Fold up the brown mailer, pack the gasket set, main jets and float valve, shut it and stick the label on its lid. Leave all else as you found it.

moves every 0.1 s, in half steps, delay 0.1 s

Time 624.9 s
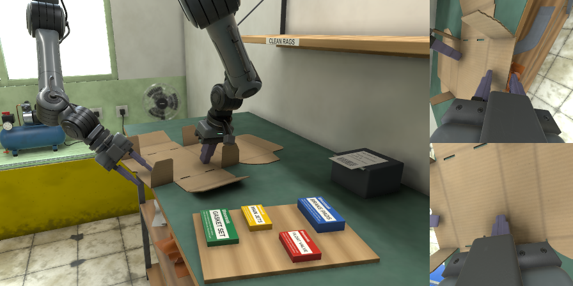C519 R490591481470592525583512555000e496483404 L451594461569572506436564458040e379491504

L504478505500500500497
L504470505
L508466504500500500500
L511468507
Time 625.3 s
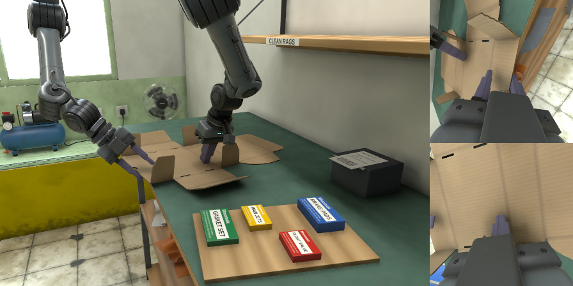C519 R490590481470592525583512555000e496483404 L452588462568573506436564458041e377490510

L513470508497500503500
L517474511493500509486e504496541
L522478513490498514480e507496544
L524482515486498520500
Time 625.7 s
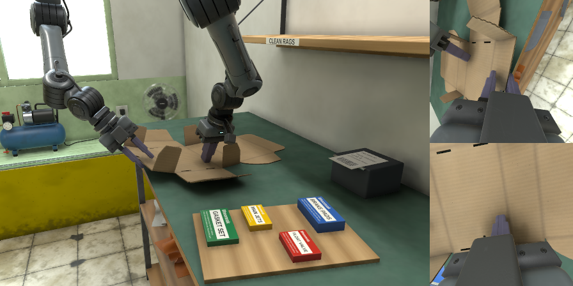C519 R491590482471592526583511555000e496483405 L453582463562578502431556455019e376489518

L528486513483498523497
L531492516482498526500
L531496514482500528497
L524496513481500530500
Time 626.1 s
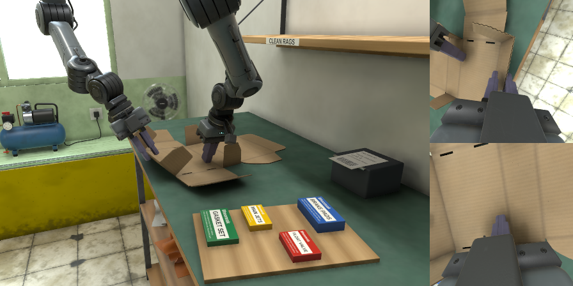C519 R491591482471592526583511555000e496483404 L457580466545589491422535449015e377488526

L518496508479498531500
L516500509480498528500
L515500507482500526492
L508502505485500522500
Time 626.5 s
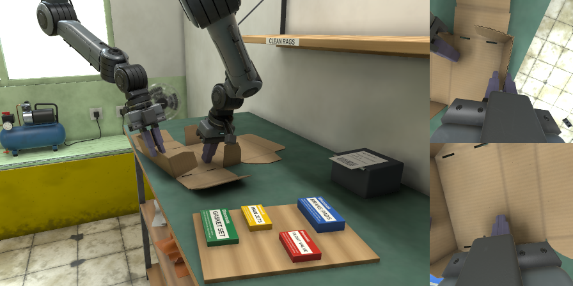C519 R491591482471592526583511555000e496483404 L460580467526594478417510445005e378489525

L503500501489500517500
L497502499493500511500
L500502500498498505497
hold
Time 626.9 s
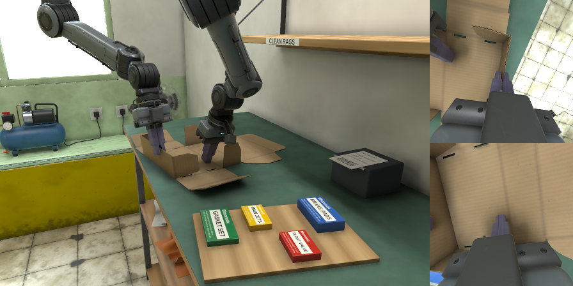C519 R491591482471592525583511555000e496483404 L461580468518595473417500445003e380489522

L495502498
hold
hold
L495508498
R494504494499500503540 L496512499
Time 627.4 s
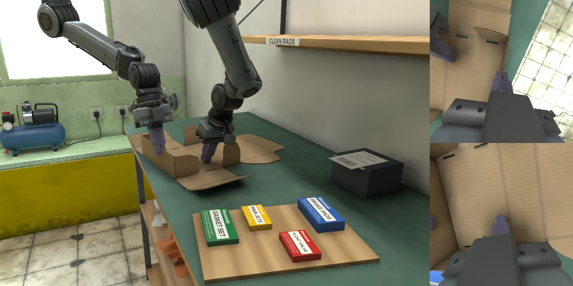C519 R491591482471592525583511555000e496483404 L461580468519595473417501445003e380489522

R494488496499500503540 L496510499
R499474496497500499540
R522476501489500487540
R544488503481498477540
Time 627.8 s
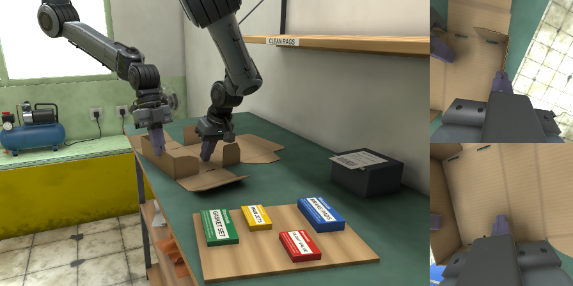C519 R491587481472593524583511555009e497483403 L461580468519595473417501445003e380489522

R554492508478498474540
R556492503477498472540
R551496488479498476540
R542500474482500481535
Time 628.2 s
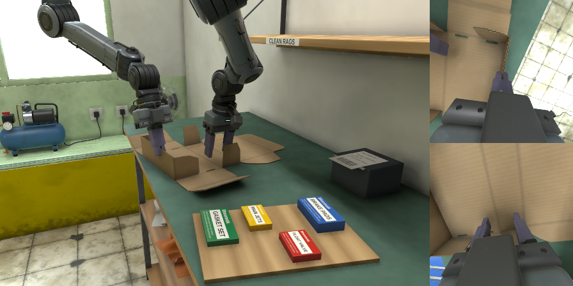C519 R501586483489599510583504555059e500481408 L461580468519595473417501445003e380489522

R531502468489500487500
R520502467495500493500
R511502477497500497500
R504502488
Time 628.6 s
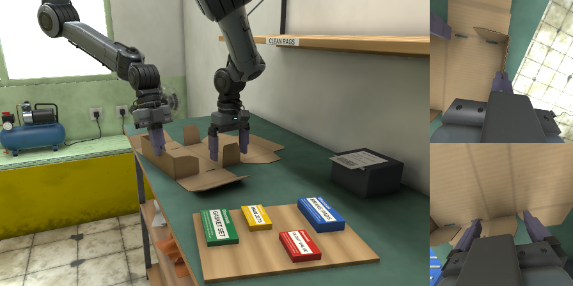C519 R509586477499600501584500555094e502480408 L461580468519595473417501445003e380489522

R501502497
hold
hold
hold
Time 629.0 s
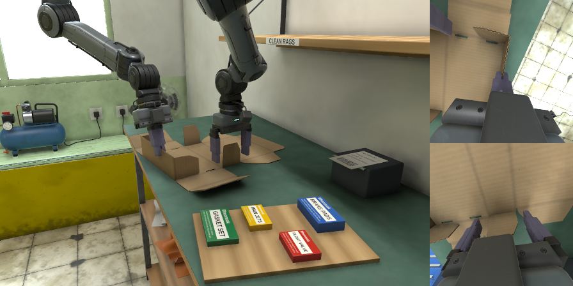C519 R510586475500600500584500555094e502480407 L461580468519595473417501445003e380489522

hold
R497500499
R496500499
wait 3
R492500495500500500487
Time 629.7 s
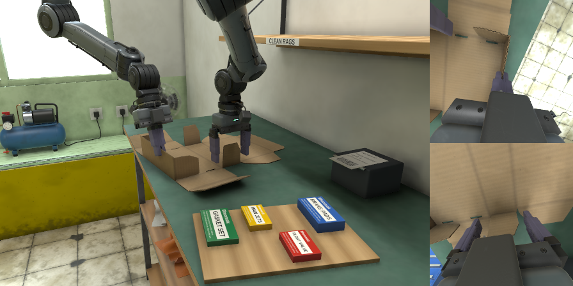C519 R509586475500600500584500555094e502480407 L461580468519595473417501445003e380489522

R484500491500500500483
R478498487
R480496486500500500487
R477492483
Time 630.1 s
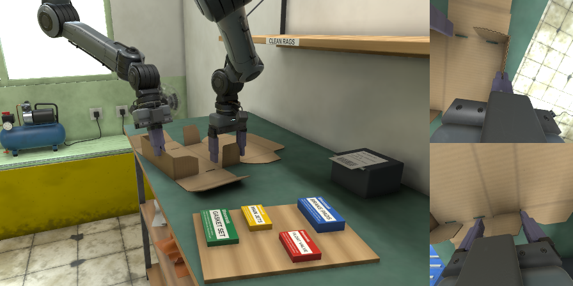C519 R507585474500600501584500555077e501480405 L460580468518595473416501445003e380489522

R478488485
R478486485
R474484482
R467484480
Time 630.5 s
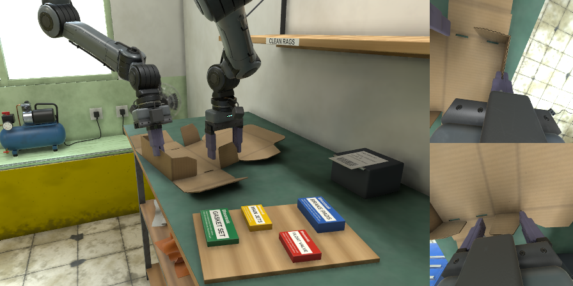C519 R505581472501600501584498555077e501480399 L460581467517595472415499447003e381489522

R462486477497500503494
R460488472
R458490471
R458494471
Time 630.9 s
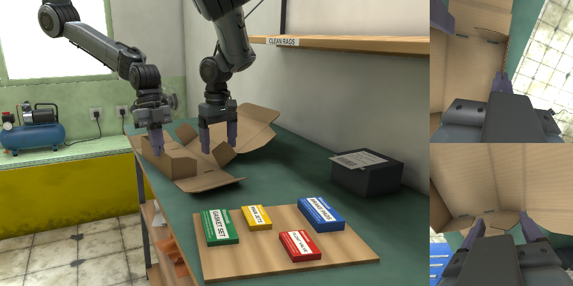C519 R500576469502600502584497554076e500480393 L460581467517595472415499447003e381489522

R458500473
R461506474
R463512473
R468514475
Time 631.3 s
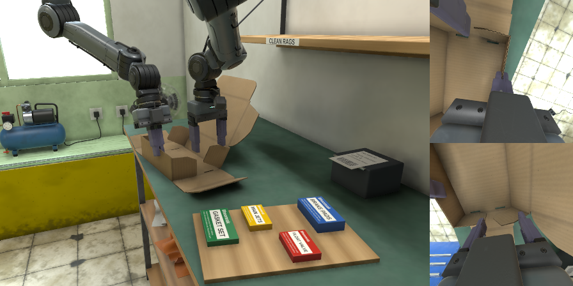C519 R492575465502600501584498554071e498481389 L460581467517595472415499447003e381489522

R474518480
R482518485
R487520488497500503491 L503508503502494499520
R492518490
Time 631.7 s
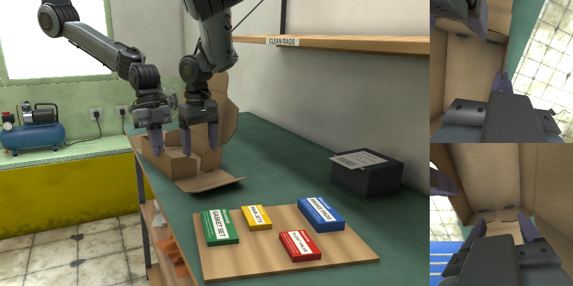C519 R488576462502600501584498555070e497481387 L460581467517595472415500447003e381489522

R498518494 L503508503500494500523
hold
R501514497499500503500
R501514496
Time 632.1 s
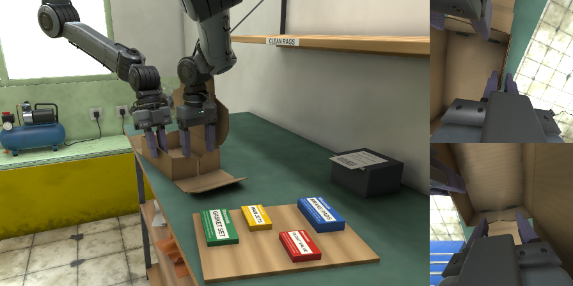C519 R487577461501600500584499555061e496481387 L460582468518595473417500445026e381490522

L498492501
L498458505
L495426515499494503494
L480440539496476508500
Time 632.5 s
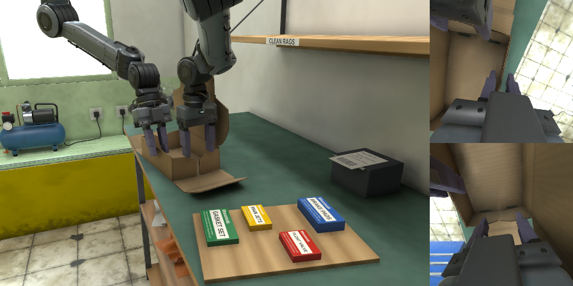C519 R487577461501600501584499555061e497481387 L460575468518595473417500444026e377489523

L467470563491460512488
L459490574490452514500
L459494574491450516488
L460494572491450516500
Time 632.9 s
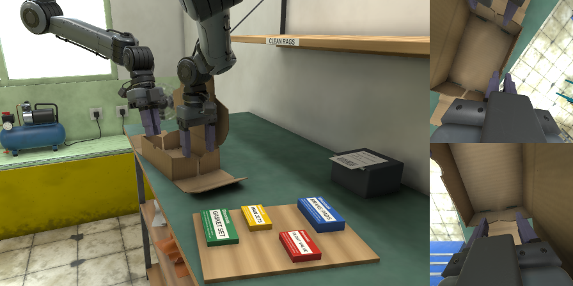C519 R487577461501600501584499555061e497481387 L454569480518594472434491425014e366486523

L461496574490450514494
L461496576490450514500
L462500577490450514500
L468510582490452514500
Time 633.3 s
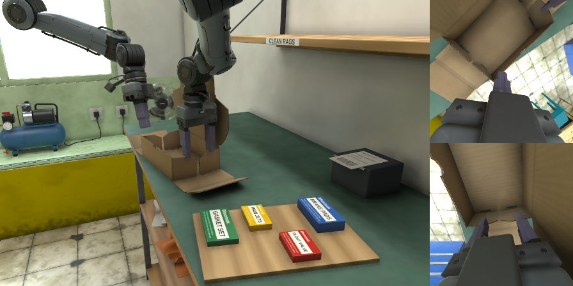C519 R487577461501600501584499555061e497481387 L444568498518594472474477406000e354482520

L474522588490452514500
L483530593490454514500
L484534593492456513500
L485536595492456513500
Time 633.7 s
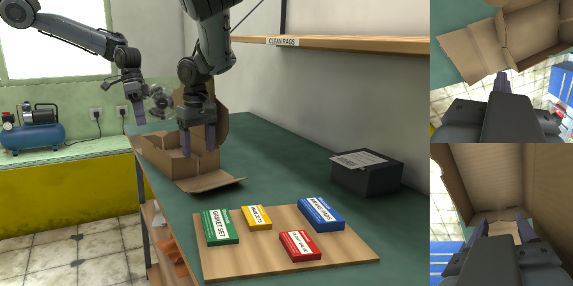C519 R487577461501600501584499555061e497481387 L438573517519594471511469406000e355482522

L484536593492456513500
L487532588492458513500
L487528575493464511500
L491520552496476508500
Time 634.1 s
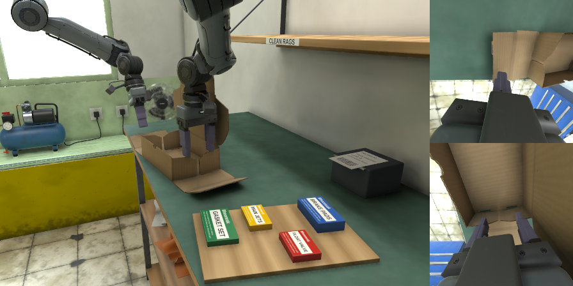C519 R487577461501600501584499555061e497481387 L435580537519594471544466417000e361484526

L494510525498488505500
L497504510
hold
hold
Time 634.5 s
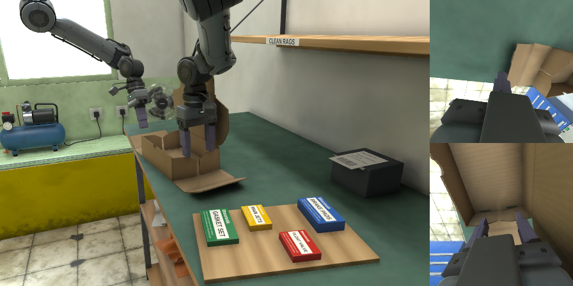C519 R487577461501600501584499555061e497481387 L434582542519594471551465421000e363484528

hold
L504528501500502500500
L511554500502504499500
L511546496505504502500
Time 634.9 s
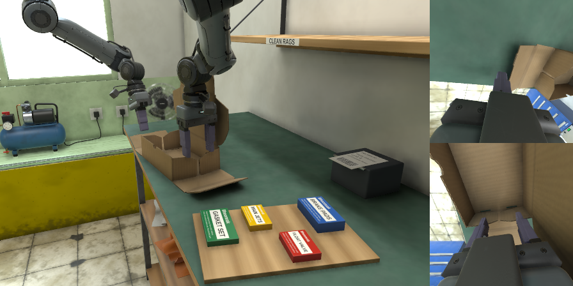C519 R487577461501600501584499555061e497481387 L435588542518594471550466421000e366485528

L507524491
L509508484492502495500
L512498479476500485500
L513484478470500481500
